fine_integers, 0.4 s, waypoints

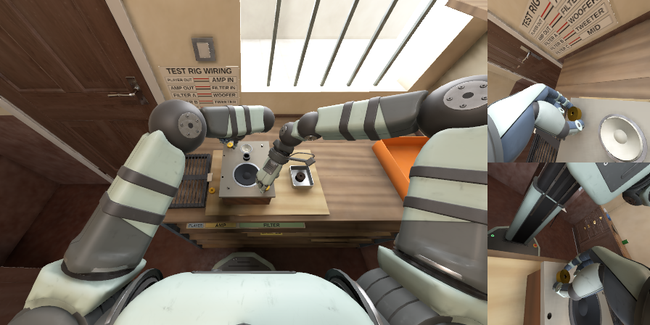R 380 -80 124, 0 1 -100, -74 67 0, 16, tips 13 19 105, 13 59 105, 5 37 61, -8 34 55. L 574 57 124, -1 0 -100, -62 -78 0, 15, tips 13 -19 104, 12 -59 105, 6 -36 62, -8 -34 56. Base. Head 0 55. Camera 128 -1 636, 57 0 -82, 0 -100 0
38005,-7951,12434,-12635,28665,145,1576,1309,1945,10461,1292,5900,10493,494,3662,6128,-827,3380,5496,57438,5685,12401,-29636,10397,189,1534,1250,-1946,10410,1228,-5871,10528,569,-3610,6207,-821,-3378,5563,0,0,0,15,9596

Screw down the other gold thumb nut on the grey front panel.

38038,-7921,12419,-12252,28831,162,987,1309,2445,10461,1290,5614,10494,482,3671,6148,-826,3388,5540,57472,5774,12459,-29487,10791,203,989,1250,-2346,10410,1228,-5371,10528,565,-3646,6186,-819,-3378,5573,6,0,1,16,9592
